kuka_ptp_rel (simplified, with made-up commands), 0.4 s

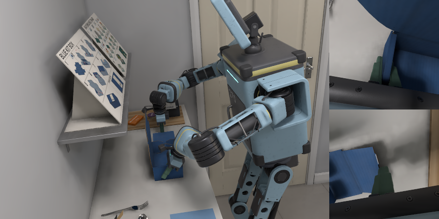R joints 62 46 -66 104 62 -98 53, 426 -274 917, 1 -12 -99, -3 -99 11, 0. L joints 88 28 -113 112 -146 71 -79, 451 100 897, 56 -1 -83, -2 -100 0, 9. Torso joints 516. Base. Camera 456 1231 1759, -3 -90 -43, -99 9 -11

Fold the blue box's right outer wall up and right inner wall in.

R: PTP_REL {A1 1.49, A2 -2.28, A3 2.11, A4 1.54, A5 2.98, A6 -2.08, A7 2.30}
L: GRIP(6.7)
